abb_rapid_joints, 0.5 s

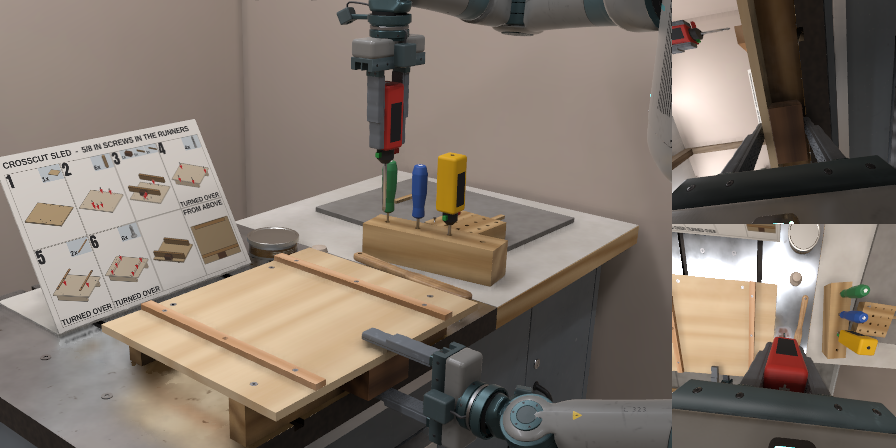R joints 70 62 -65 122 -93 101 91, 493 -343 291, -1 1 -100, -56 -83 0, 42. L joints -24 -7 -12 98 -70 24 146, 464 -30 44, 85 -53 0, 0 0 -100, 70. Torso joints 910. Base. Camera 310 1064 624, 18 -93 -32, -98 -19 1
T_ROB_R: MoveAbsJ [70.2,62.1,-65.4,121.9,-93.4,100.7,91.5], vmax, fine, tool0;
T_ROB_R: g_MoveTo 41.7;
T_ROB_L: MoveAbsJ [-23.5,-7.2,-12.5,98.3,-69.7,24.1,145.5], vmax, fine, tool0;
T_ROB_L: g_MoveTo 69.6;
Set_torso [909.6];
Set_base [0.0,0.0,0.0];

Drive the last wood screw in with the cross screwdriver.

T_ROB_R: MoveAbsJ [71.3,78.0,-60.4,117.1,-88.1,102.3,33.9], vmax, fine, tool0;
T_ROB_R: g_MoveTo 31.6;
T_ROB_L: MoveAbsJ [-23.4,-7.2,-12.4,98.2,-69.6,24.1,145.6], vmax, fine, tool0;
Set_base [0.0,0.1,0.0];
